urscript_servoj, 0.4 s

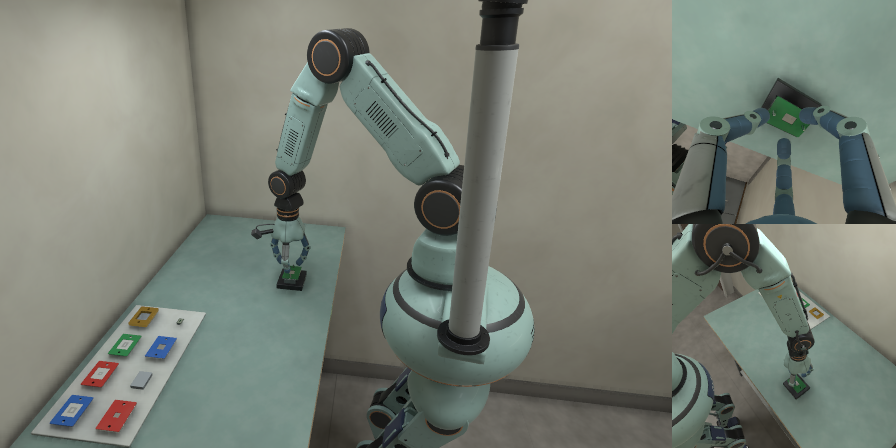R joints 14 38 119 0 18 62, 392 -112 73, -2 -2 -100, 23 -97 1, 40, tips 0 -28 147, 25 14 146, -24 14 147. Torso joints 307. Base. Camera -17 833 739, 25 -85 -46, -95 -31 5
servoj([0.2531, 0.6600, 2.0829, 0.0044, 0.3166, 1.0812])
rq_move(182)
set_thumb([0.000, -0.028, 0.147])
set_index([0.025, 0.014, 0.146])
set_middle([-0.024, 0.014, 0.147])
set_torso([0.307])
set_base([0.000, 0.000, 0.0000])

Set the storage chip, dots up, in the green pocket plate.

servoj([0.0928, 0.6846, 1.9741, -0.0214, 0.4020, 1.1633])
rq_move(202)
set_thumb([0.000, -0.023, 0.145])
set_index([0.019, 0.011, 0.145])
set_middle([-0.017, 0.010, 0.145])
